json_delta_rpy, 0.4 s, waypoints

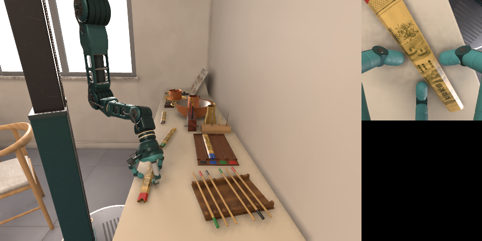R 169 -289 2, 0 0 -100, 1 100 0, 53, tips 0 -35 139, 30 17 139, -30 17 140. Base. Camera -35 -867 460, 47 81 -35, 87 -50 1

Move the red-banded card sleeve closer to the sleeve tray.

{"arm": {"position": {"x": -0.1, "y": 0.0, "z": -4.0}, "grip": 0.31, "thumb": {"thumb_x": 0.0, "thumb_y": 1.9, "thumb_z": -0.8}, "index": {"index_x": -1.6, "index_y": -1.4, "index_z": -0.7}, "middle": {"middle_x": 1.7, "middle_y": -1.4, "middle_z": -1.0}}}
